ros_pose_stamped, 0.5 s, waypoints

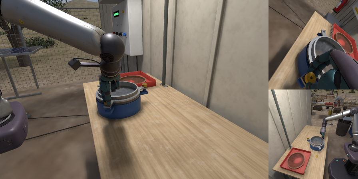R 440 -179 903, -1 0 -100, 30 96 -1, 17, tips 13 30 124, 24 63 125, 5 61 125, -10 40 58, -21 40 53. Base. Camera 243 -674 1162, 50 77 -39, 83 -56 -4
pose: {position: {x: 0.4402, y: -0.1787, z: 0.9027}, orientation: {x: -0.149, y: -0.989, z: 0.003, w: 0.005}}
gripper: {position: 0.0174}
thumb: {thumb_x: 0.0135, thumb_y: 0.0297, thumb_z: 0.1245}
index: {index_x: 0.0243, index_y: 0.0628, index_z: 0.1252}
middle: {middle_x: 0.0055, middle_y: 0.0615, middle_z: 0.1245}
ring: {ring_x: -0.0095, ring_y: 0.0403, ring_z: 0.0582}
little: {little_x: -0.0214, little_y: 0.0402, little_z: 0.0530}
base: {forward: 0.0000, left: 0.0000, turn_left: 0.000}

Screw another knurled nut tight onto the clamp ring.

pose: {position: {x: 0.4402, y: -0.1782, z: 0.9023}, orientation: {x: -0.672, y: -0.740, z: -0.001, w: 0.004}}
gripper: {position: 0.0026}
thumb: {thumb_x: 0.0184, thumb_y: 0.0528, thumb_z: 0.1164}
index: {index_x: 0.0222, index_y: 0.0522, index_z: 0.1215}
middle: {middle_x: 0.0053, middle_y: 0.0545, middle_z: 0.1218}
ring: {ring_x: -0.0105, ring_y: 0.0418, ring_z: 0.0563}
little: {little_x: -0.0212, little_y: 0.0407, little_z: 0.0516}
base: {forward: 0.0000, left: 0.0001, turn_left: 0.000}
